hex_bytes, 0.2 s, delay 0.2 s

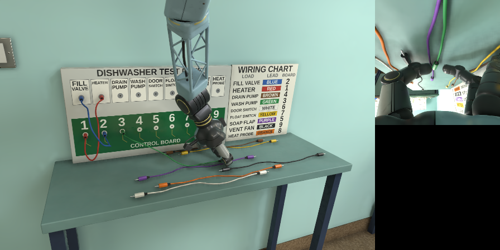R 141 436 857, 43 86 25, -40 -7 91, 22, tips 0 -24 158, 30 123 159, 0 22 160, -30 123 158. Camera 450, 1 34 94, 100 -3 0

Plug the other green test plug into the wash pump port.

8127FB81A8008007FFEDA8008008008008008008007E88018007F380C
